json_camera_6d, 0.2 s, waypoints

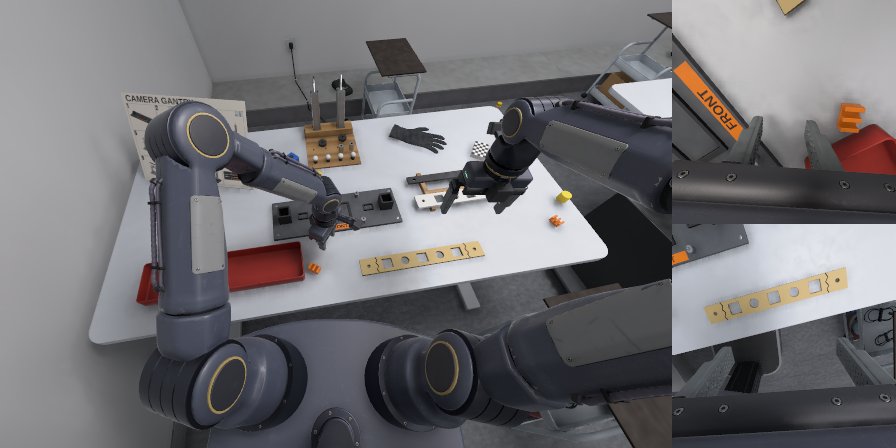R 301 -36 595, 0 53 85, 100 0 0, 110. L -28 47 827, 0 53 85, -48 75 -46, 44. Base. Head 0 58. Camera 786, 0 -53 -85
{"right": {"position": [0.301, -0.036, 0.595], "rotation": [0.003, -0.847, 0.531, 1.000, 0.002, -0.001], "gripper": 0.110}, "left": {"position": [-0.028, 0.047, 0.827], "rotation": [0.879, 0.404, -0.253, -0.476, 0.748, -0.462], "gripper": 0.044}, "base": [0.000, 0.000, 0.000], "head": [0.002, 1.011]}

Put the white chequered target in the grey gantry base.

{"right": {"position": [0.301, -0.036, 0.595], "rotation": [0.003, -0.848, 0.530, 1.000, 0.003, -0.002], "gripper": 0.110}, "left": {"position": [-0.037, 0.062, 0.818], "rotation": [0.879, 0.403, -0.253, -0.476, 0.748, -0.463], "gripper": 0.044}, "base": [0.000, 0.000, 0.000], "head": [0.002, 1.009]}
